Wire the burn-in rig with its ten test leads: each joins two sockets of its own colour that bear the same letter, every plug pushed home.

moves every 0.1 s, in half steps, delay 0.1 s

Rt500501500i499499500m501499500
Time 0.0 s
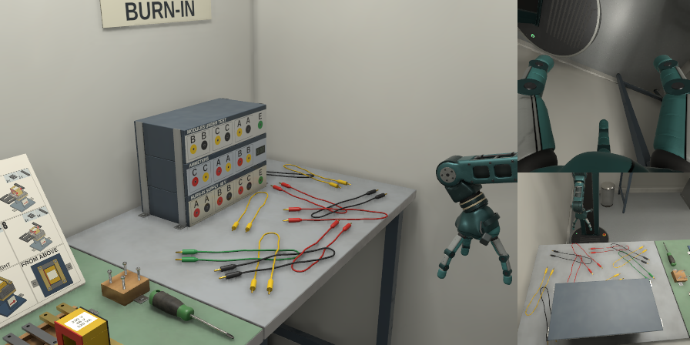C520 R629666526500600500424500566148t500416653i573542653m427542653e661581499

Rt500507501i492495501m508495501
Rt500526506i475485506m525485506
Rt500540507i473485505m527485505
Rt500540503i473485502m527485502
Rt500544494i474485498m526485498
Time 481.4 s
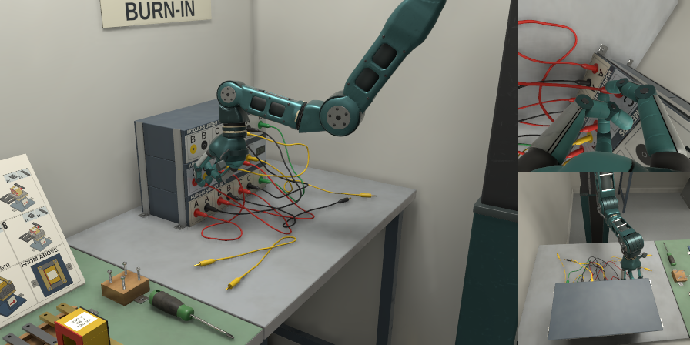C520 R467622557448583521435446554019t500530606i511506650m490506650e547571532

hold
Ri496498495m504498495
Ri511506498m489506498
hold
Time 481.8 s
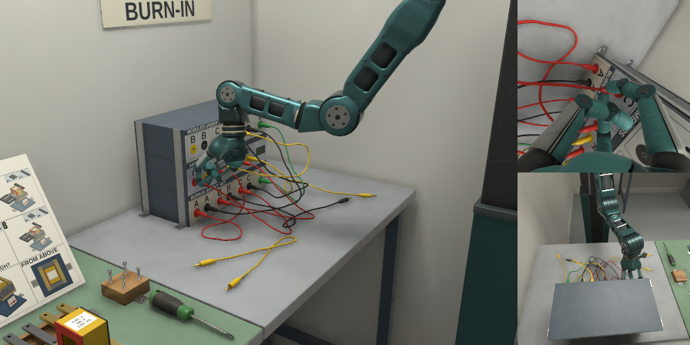C520 R467622557449583521435446554020t500530606i511506649m489506649e547571533

Ri512507499m488507499
Ri504502503m496502503
Ri498499504m502499504
Ri495497504m505497504
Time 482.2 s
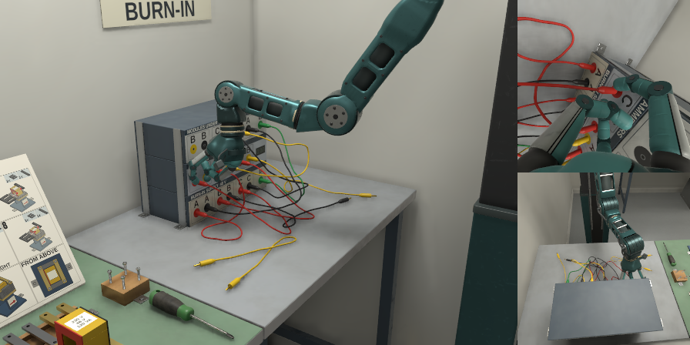C520 R466622558448583521435446554037t500530606i522513648m478513648e546571533

Ri496498502m504498502
Rm502499501
Ri499499501
hold
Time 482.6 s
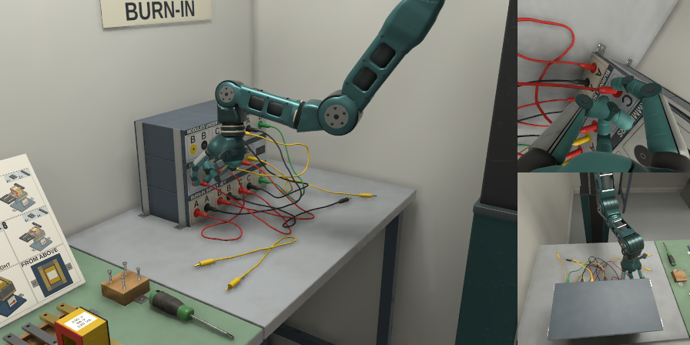C520 R466622558448583521435446554031t500530606i518510652m482510652e546571533

hold
hold
hold
hold
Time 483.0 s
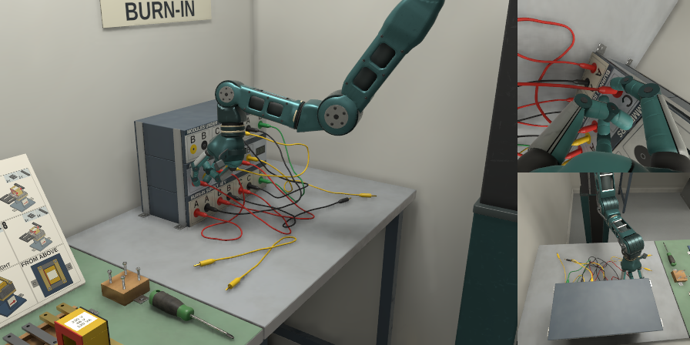C520 R466622558448583521435446554030t500530606i517510653m482510652e546571533

R500500500
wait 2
R513504491508502512500
R521508483514504520500
R518504487510504515500
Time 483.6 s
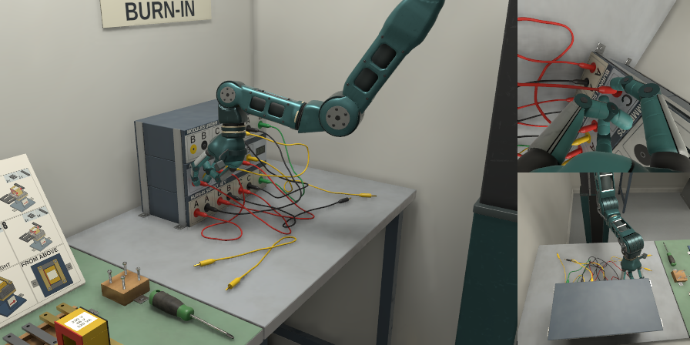C520 R467622557446581523437443553030t500529606i517510653m482510652e549573531

R506500495
hold
hold
hold
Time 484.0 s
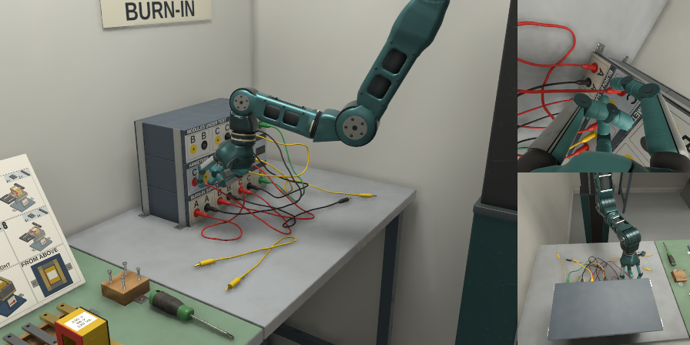C520 R469623555441576528442436551030t500530606i517510653m482510652e555576528

hold
Ri482490493m517490494
Ri478487486m521488487
Ri479488486m521488487
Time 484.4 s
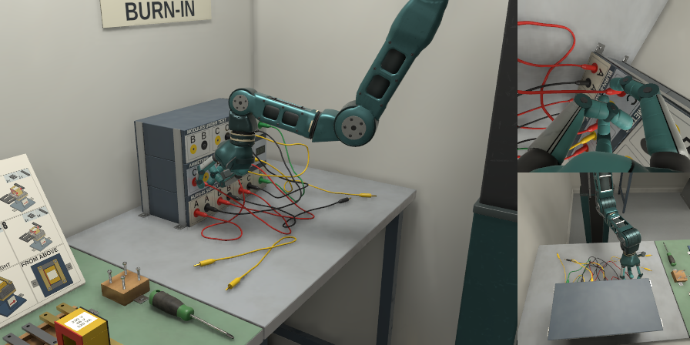C520 R469623556441576528442436551024t500530606i513508652m486508651e555576528

Ri479488484m521488484
Ri479488484
hold
hold
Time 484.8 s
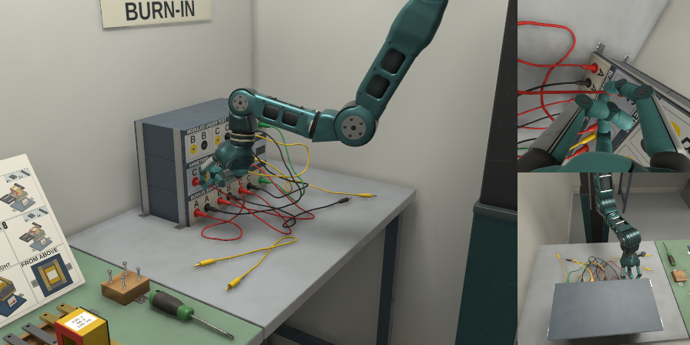C520 R469623556441576528442437551017t500530606i509505649m490506649e555576528

hold
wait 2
R490496507
R480496514
R475494517
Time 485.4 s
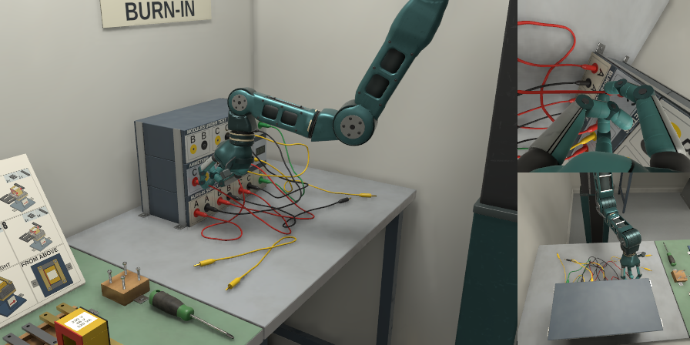C520 R468623556442577527441437552017t500529606i508505649m491505649e554576529

R471494519
R475496517
R475494517
hold
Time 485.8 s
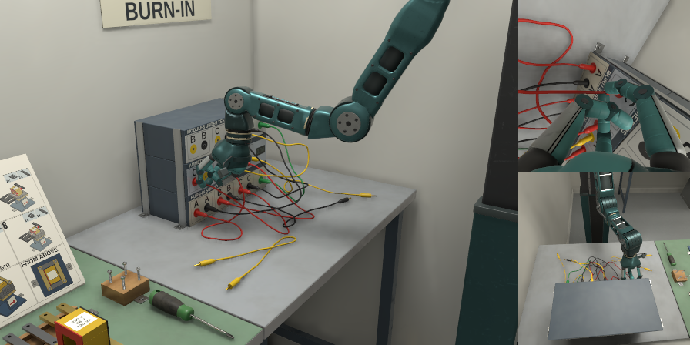C520 R467623557443577527441438552017t500530606i508505649m491505649e551574530

hold
hold
R475494517
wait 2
R471494519
R469492522
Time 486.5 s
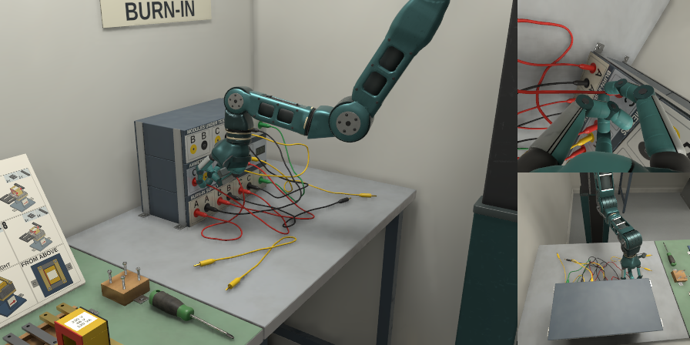C520 R467623557443577527441438552017t500530606i509505649m491505649e551574530

R467492523
hold
hold
R479494515
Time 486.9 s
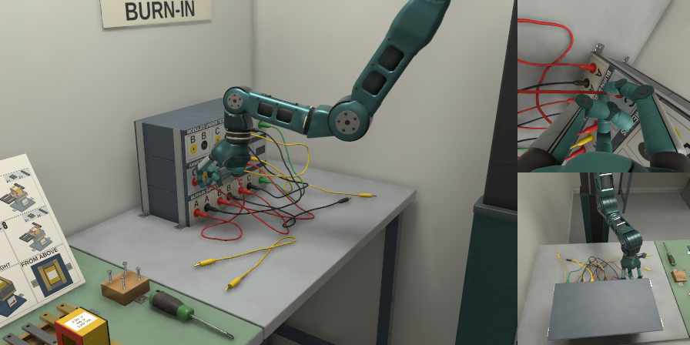C520 R467623557443578526440439552017t500530606i509505648m491505648e550574530

R488496508
R496498504
R503498501
R503498501
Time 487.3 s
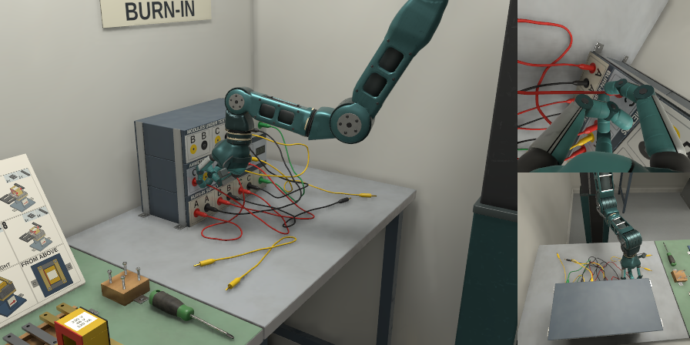C520 R467623557442577527442437552017t500529606i509505649m491505649e553575529

hold
hold
Ri511506498m489506498
hold
Ri511506498m489506498
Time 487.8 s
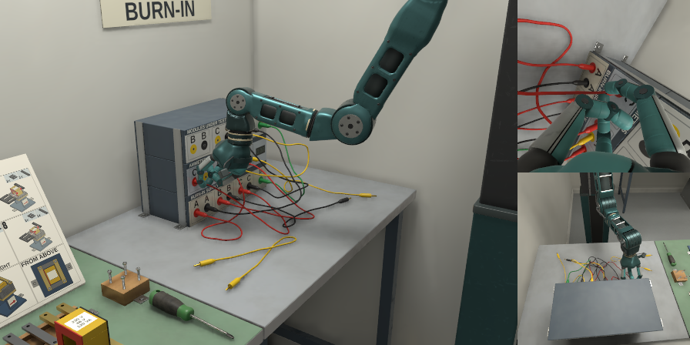C520 R467623557441576528442437551018t500530606i510506648m490506648e553575529

Ri509505502m491505502
Ri502501504m499501504
Ri497498504m503498504
Ri496498504m504497504
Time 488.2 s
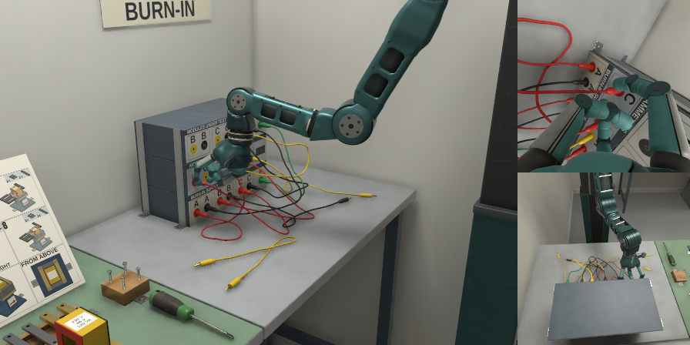C520 R468623557441576528442436551037t500530606i521512649m478513649e554575529

hold
Rm502499501
hold
hold
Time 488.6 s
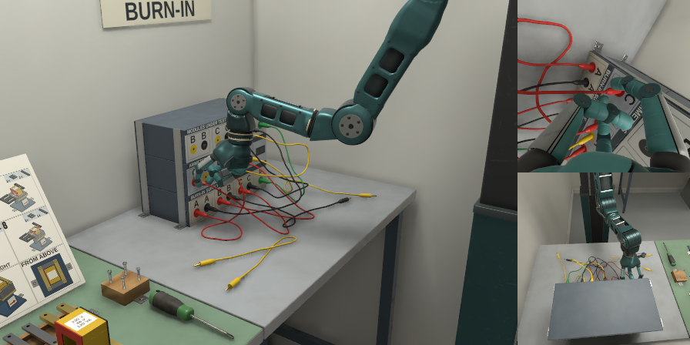C520 R468623557441576528442436551031t500530606i518510653m482510652e554575529

R512478474508492503500
R524460450515484504500
R525472438513476504500
R517496440508470503500
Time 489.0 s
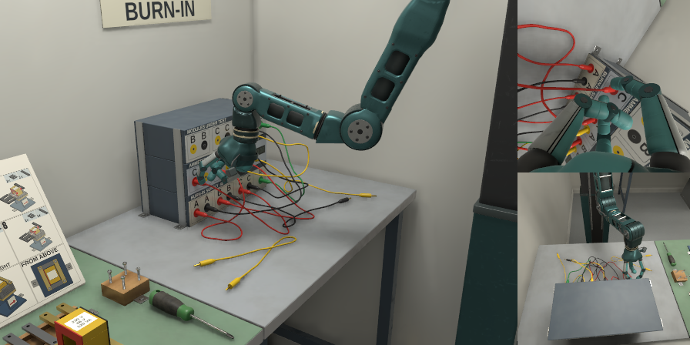C520 R470618550437573528440432542030t500530606i518510653m483510652e558577526

R509510446504466500500
R505512453504466498500
R506514454504466498500
R506516454504466498500
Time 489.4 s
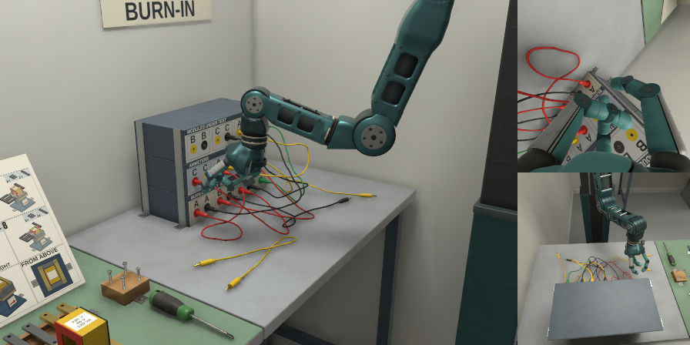C520 R473619538432572514431431523030t500530606i518510653m483510652e563580522

R507518456503466496500
R506522459504466494500
R504528460505466493500
R504532462504466494500
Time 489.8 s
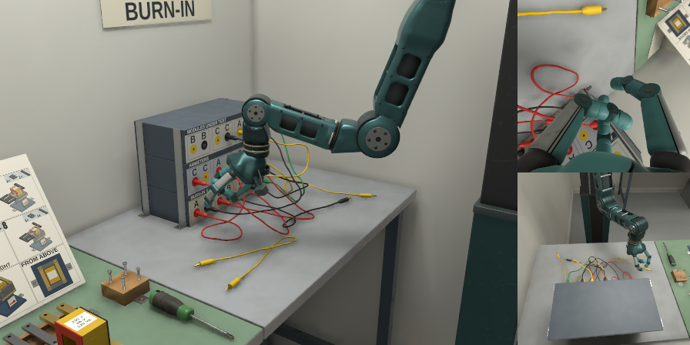C520 R474624527433574498426433502030t500530606i518510653m483510652e564580521

R502534463503466492500
R502536463504468491500
R501540462504468494500
R500546460502466495500
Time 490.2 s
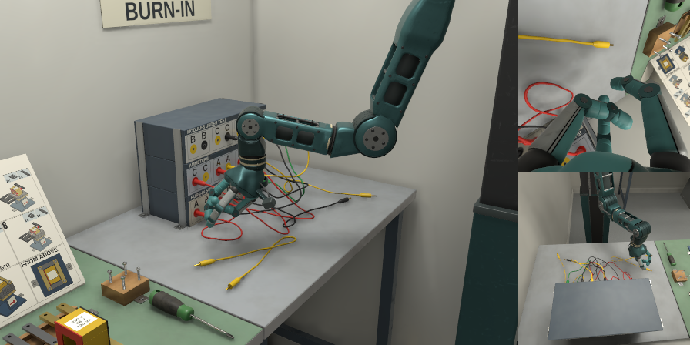C520 R475632519440578484424438481030t500529606i518510653m483510652e562580520

R500554460504466494500
R500556464504468494500
R498534479501482497500
hold
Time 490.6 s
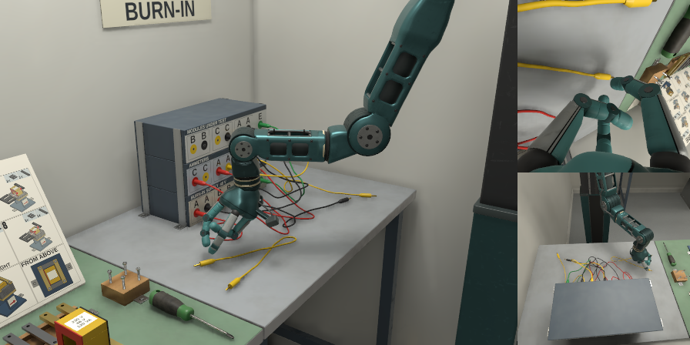C520 R475643510448581472429441462030t500530606i518510653m483510652e558578518

R500500500500500500500
hold
hold
R500516500
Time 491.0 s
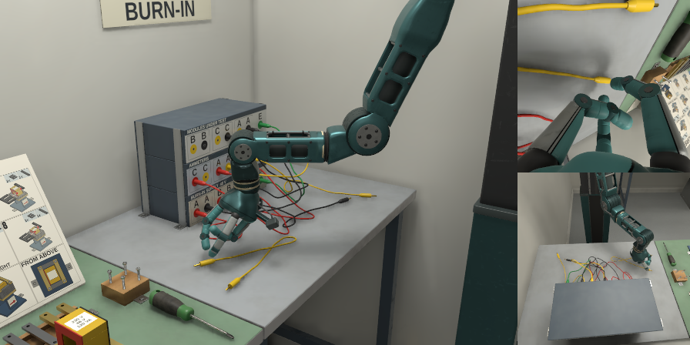C520 R475644510448581472429441461030t500530606i518510653m483510652e558578518

R498532501
R498528501
R500518500
R502510499
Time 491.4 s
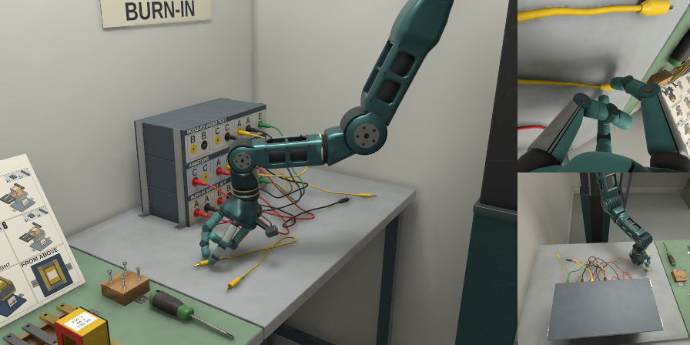C520 R475649510448581472429441461030t500530606i518510653m483510652e557577518

R500506500
hold
hold
hold
Ri482490493m517490493
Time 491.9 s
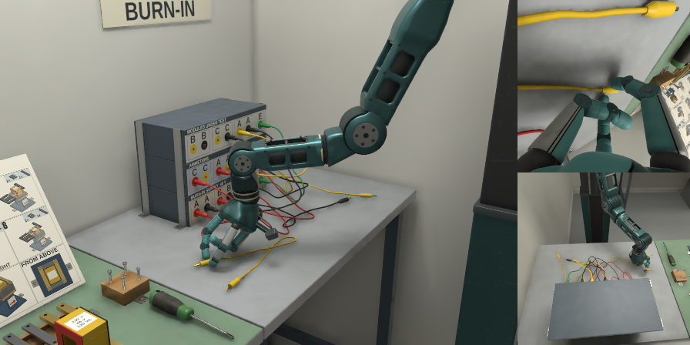C520 R475650510448581472429441461030t500530606i518510653m483510652e556577518

Ri478487486m522487486
Ri479488485m521488485
Ri479488484m521488484
hold
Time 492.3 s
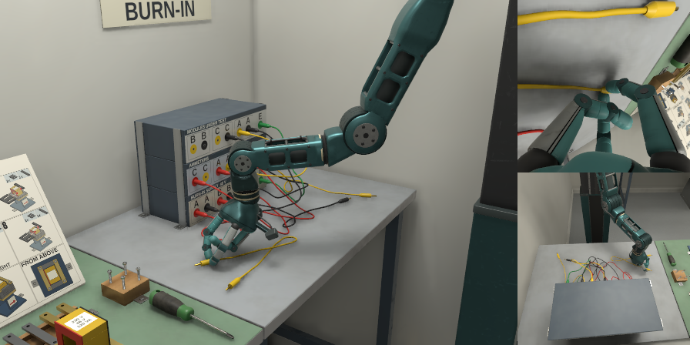C520 R475650510448581472429441461019t500529606i511506650m490506650e556577518

hold
hold
hold
hold
R500490500
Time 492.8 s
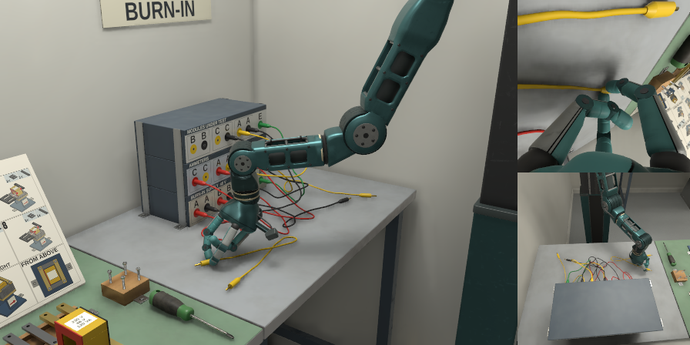C520 R475650510448581472429441461019t500530606i511506650m490506650e556577518

R505480502
R524472512496508506500
R541464524493516513500
R548454534492524515500
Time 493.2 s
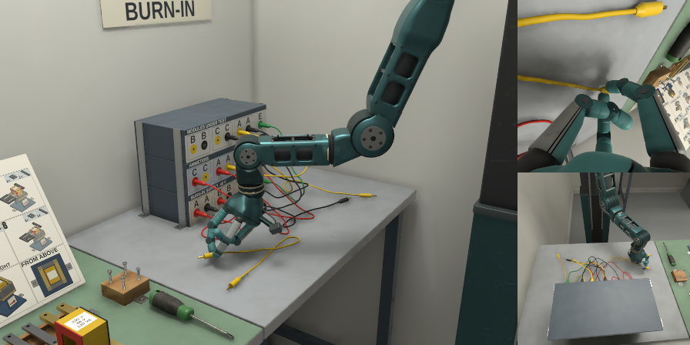C520 R478646512445579473429439465019t500530606i511506650m490506650e561579518

R549448540493530517500
R547450544493536521500
R541454546493540526500
R539460546495544525500
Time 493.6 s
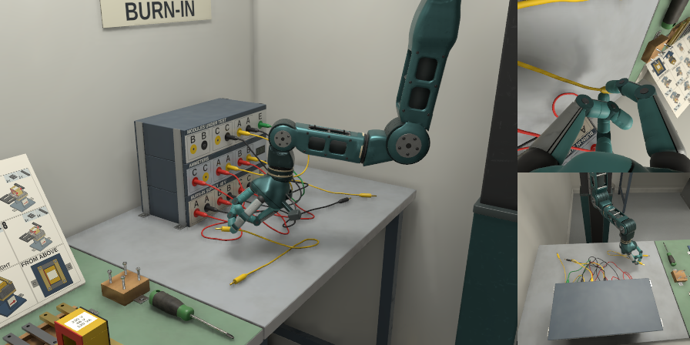C520 R488634521429568484433427486019t500529606i511506650m490506650e580583519

R535464547496546520500
R531466554496548511500
R523468560497548504500
R507474568495548498500
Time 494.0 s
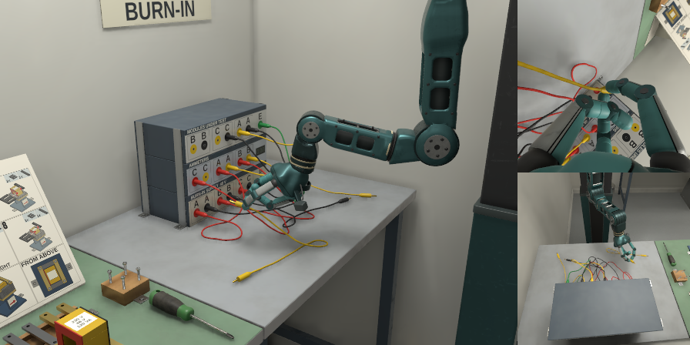C520 R495626533420559509441420510019t500530606i511506650m490506650e595583516

R491480572491546496500
R473484572489540492500
R458492568487534488500
R445494564485526483500
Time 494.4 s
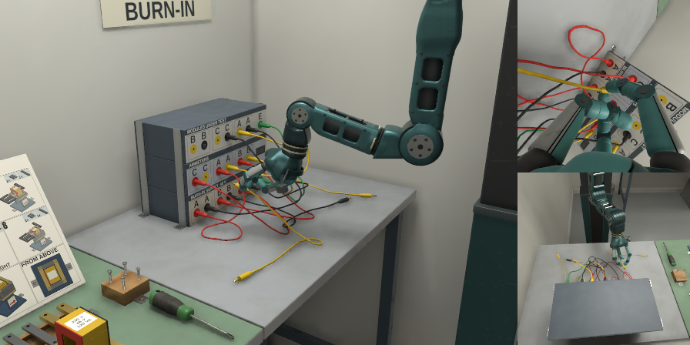C520 R492622549429564530445424534019t500530606i511506650m490506650e588584518

R438496556482518478500
R437498547482510478500
R442500540485504479500
R467498523491502487500
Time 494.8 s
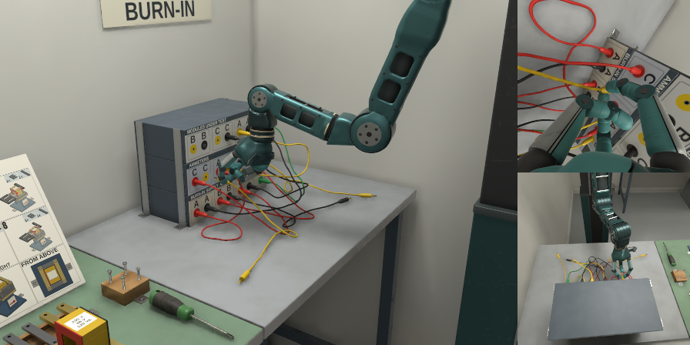C520 R480622561444578529439438550019t500530606i511506650m490506650e564579527

R490498507
hold
hold
hold
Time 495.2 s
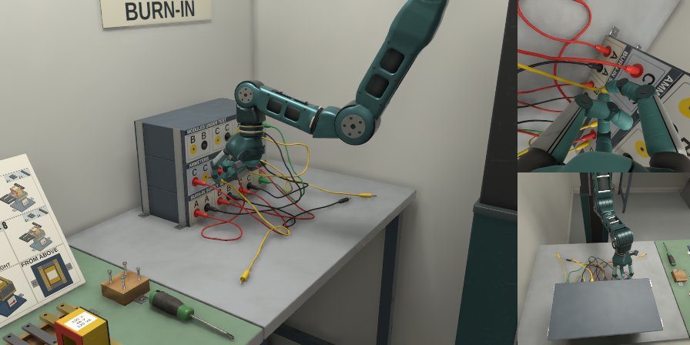C520 R477622563448581527437442552019t500530606i511506650m490506650e556576531

hold
hold
hold
R500500500
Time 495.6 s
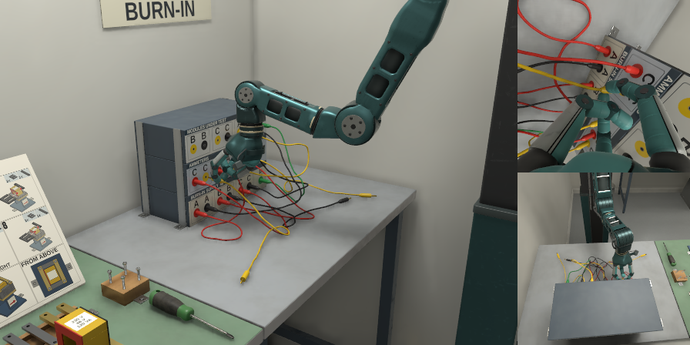C520 R477622563447581527437442552019t500529606i511506650m490506650e556576531

hold
hold
R495500503498500496500
R492498506496498496500
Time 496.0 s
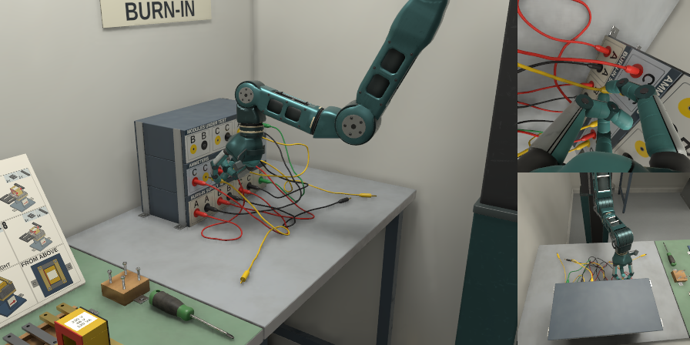C520 R477622563448581527437442552019t500530606i511506650m490506650e556576531

R494498505
R497500504
hold
hold
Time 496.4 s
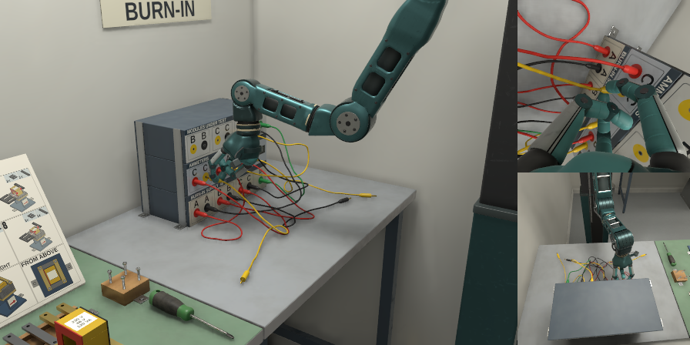C520 R475622564449582525436444552019t500530606i511506650m490506650e554575533

hold
hold
R496500502
R495500503499500498500
hold
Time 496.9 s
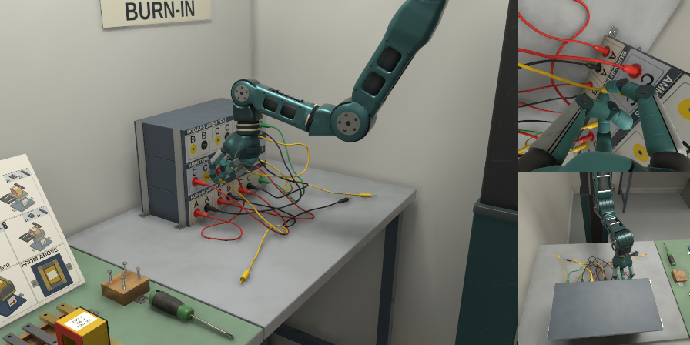C520 R475622564449582525436444553019t500530606i511506650m490506650e553575533

R497500504
hold
R498500501
R498500501
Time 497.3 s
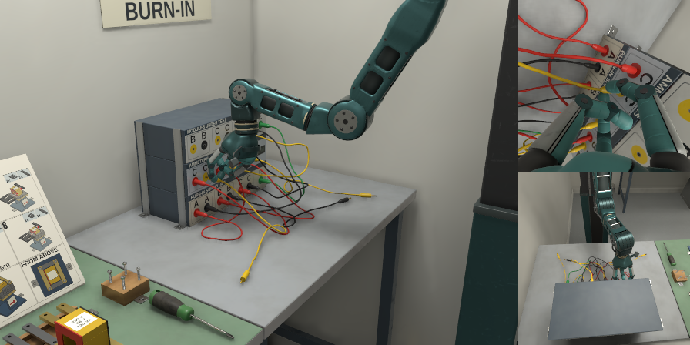C520 R475622565449583525435445553019t500530606i511506650m490506650e552574533

hold
R498500501
hold
hold
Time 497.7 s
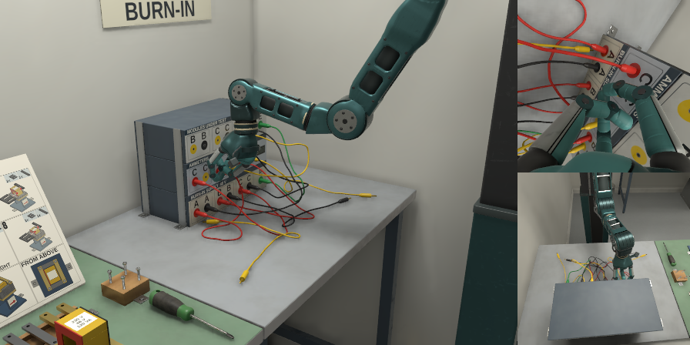C520 R474622565449583525435445553011t500529606i506503647m495503646e552574534

hold
hold
R523496484512500510500
R546494466521502519500
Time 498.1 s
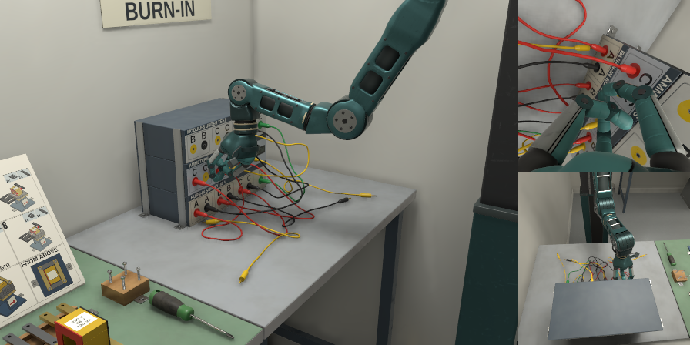C520 R474622565449583525435445553011t500530606i506503647m495503646e552574534

R559496453524506521500
R563502448525510519500
R560508445523518515500
R551512445521524510500
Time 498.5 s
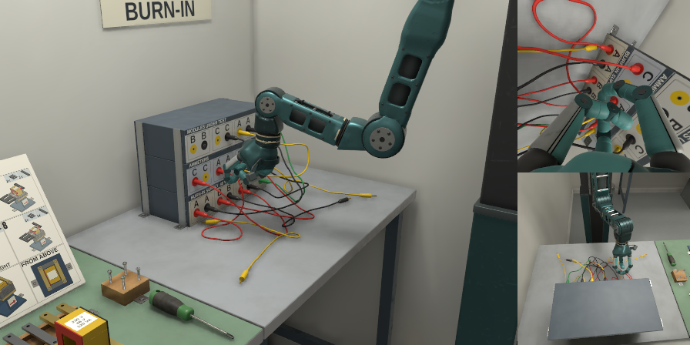C520 R486621556440569540446428544011t500530606i506503647m495503646e572582522

R547516443514526506500
R550518439506530504500
R552522434500532500500
R549526433498532496500
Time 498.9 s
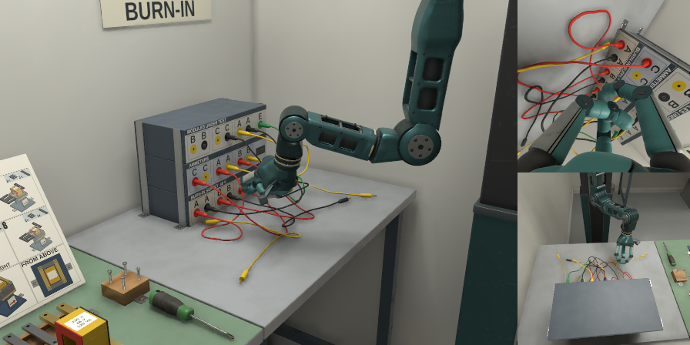C520 R497624544447561559460420545011t500530606i506503647m495503646e586584518

R546530435496532497500
R541534439492534497500
R537538445488532495500
R531538455487528493500
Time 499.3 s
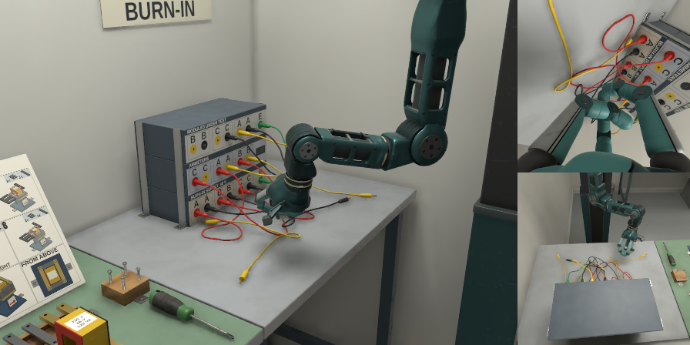C520 R508630530464563569471422556011t500530606i506503647m495503646e587584517

R521524474491516496500
hold
R502500499
hold
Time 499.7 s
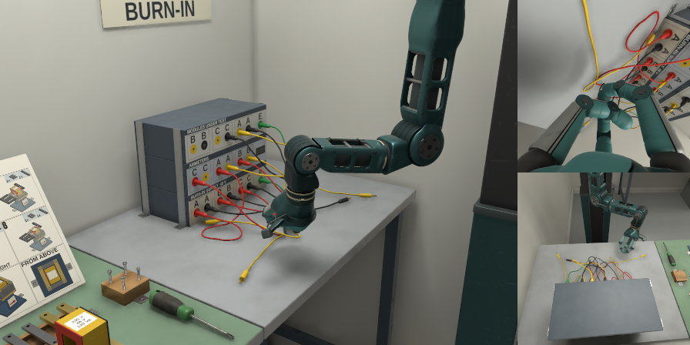C520 R513636523475568569476427564011t500529606i506503647m495503646e585584517

R500502504
R512508523495490498500
R523516542488478495500
R527518549486472494500
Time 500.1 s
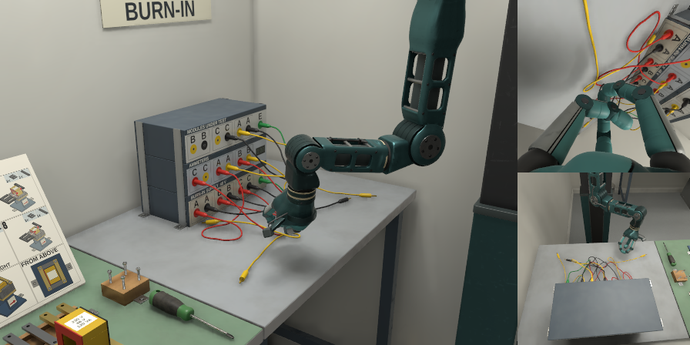C520 R514637525473569567474428564011t500530606i506503647m495503646e588584517

R526520547487472493500
R524524544487474493500
R521526541487474491500
R517528538487474488500
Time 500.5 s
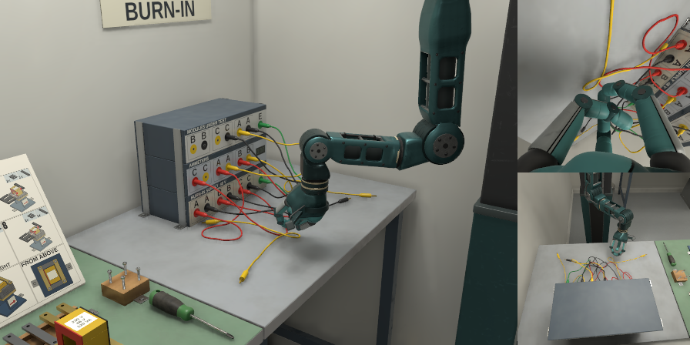C520 R519641535465578552457437564011t500530606i506503647m495503646e598583518

R516530532487476488500
R510526520493486495500
R504524507
R501518502
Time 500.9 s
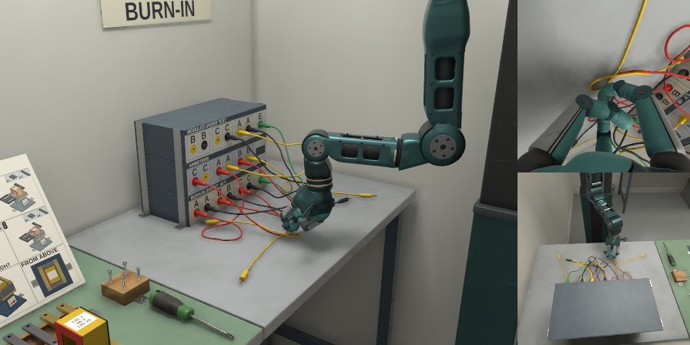C520 R522648541463584539443446562011t500530606i506503647m495503646e598583515

R501510497
R510504488500504500500
R521502480499510498500
R528500475500514500500
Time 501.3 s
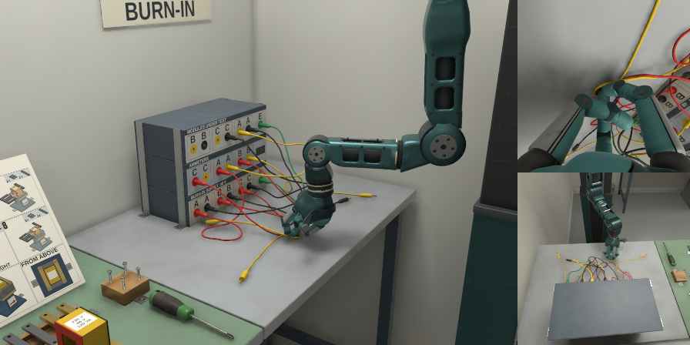C520 R523650541463584540444446562011t500530606i506503647m495503646e599583515

R528500470500516500500
R526500467500520500500
R521500465500526500500
R518500464500530500500
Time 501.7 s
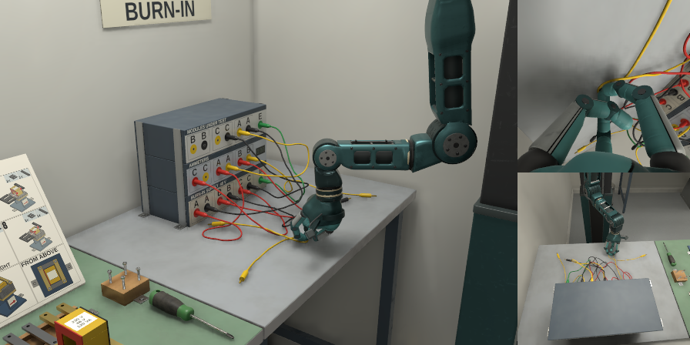C520 R529650535469584545452446569011t500529606i506503647m495503646e604582516

R512500462500532500500
R510500462500534500500
R507500461498534501500
R503500461498534501500
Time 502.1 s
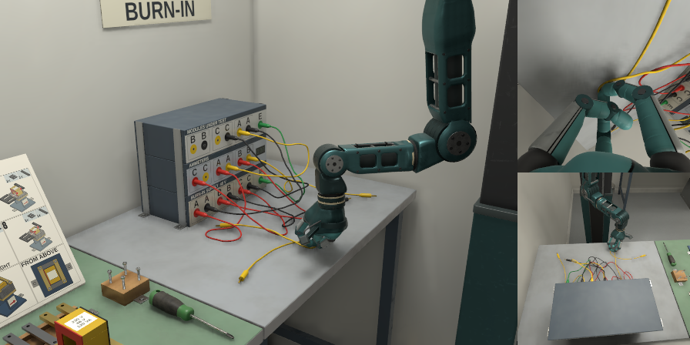C520 R533650526480584551470445578011t500530606i506503647m495503646e603582520

R498500461499534498500
R496500462499534498500
R493500463498532501500
R495500478498520501500
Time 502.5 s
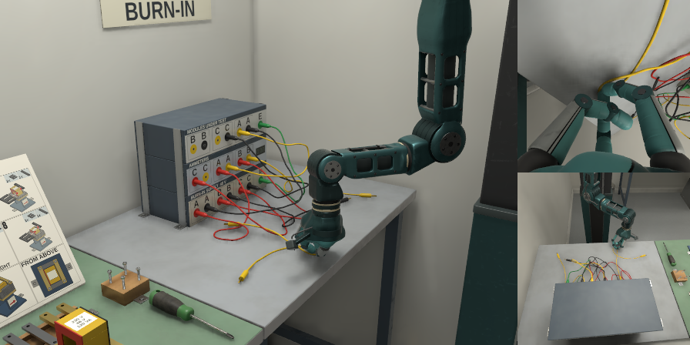C520 R533650518494584554490445583011t500530606i506503647m495503646e597583520

R499500494500508500500
R503500501
hold
hold
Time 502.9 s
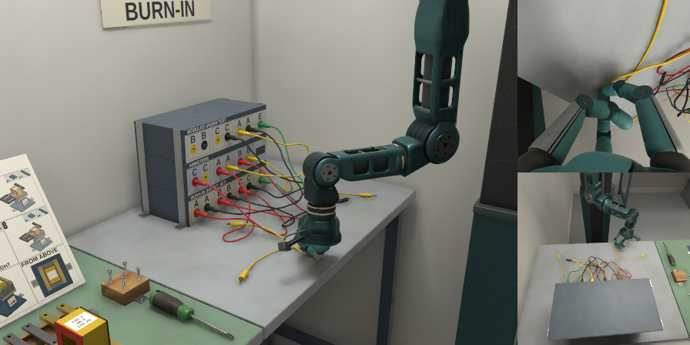C520 R533650515499584555499445584011t500530606i506503647m495503646e595583520

hold
hold
R494500483500510500500
R489500465500520500500
